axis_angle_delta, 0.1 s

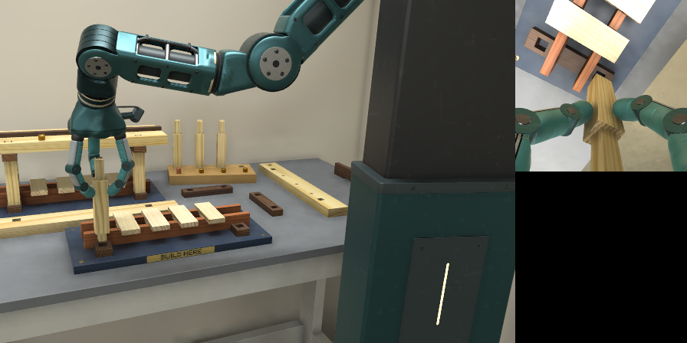R 105 508 141, -5 0 -100, -96 -28 5, 22, tips 0 -17 151, 18 10 152, -17 10 152. Base. Camera -749 392 425, 94 -18 -28, -18 -98 5

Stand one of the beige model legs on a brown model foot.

position: 0.0 0.0 0.0; rotation: 0.99 0.03 -0.16 0.1; gripper: 0.7; thumb: 0.0 0.6 -0.2; index: -1.6 -0.5 -0.7; middle: 1.5 -0.5 -0.6
base: 0.0 0.0 0.0
